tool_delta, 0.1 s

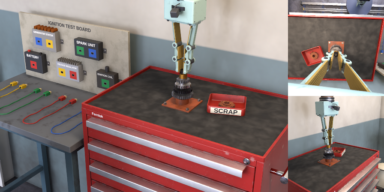R 133 545 1455, 0 100 0, -77 0 64, 18. Camera 693, 0 41 91, 100 1 0

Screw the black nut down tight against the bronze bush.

R500500500500500500511
